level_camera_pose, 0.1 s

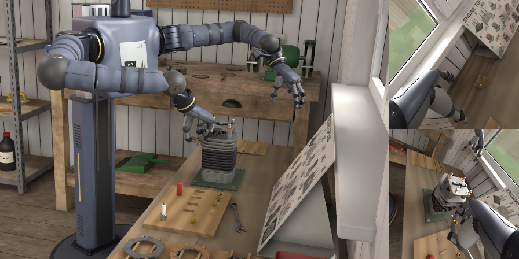R 27 465 1390, 0 100 0, 82 0 57, 3, tips 18 34 106, 19 58 108, 7 45 62, -10 42 56, -22 42 51. L 341 401 1698, -1 100 0, -74 -1 68, 94, tips 15 8 124, 24 -101 125, 6 -101 125, -10 -41 66, -21 -39 60. Base. Camera 608, 1 29 96, 100 -4 0
R507616597500600500582500557003t500500500i500500500m500500500r500500500l500500500 L585600674499600500426499568094t500500500i500500500m500500500r500500500l500500500 B500500500

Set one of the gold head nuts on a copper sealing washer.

R511606600500600500585500553000t499502499i501495498l501499500 L585600674499600500427499568094m500501500
